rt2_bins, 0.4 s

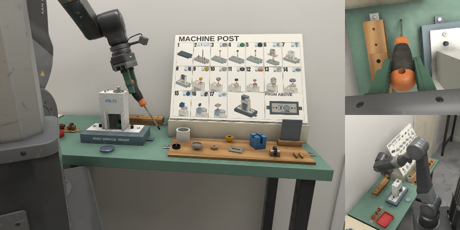R 342 -314 146, -14 -22 -97, -84 54 0, 32. Camera -490 -96 303, 88 -39 -28, -40 -91 -1

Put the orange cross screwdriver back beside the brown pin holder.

0 143 151 106 154 112 127 202
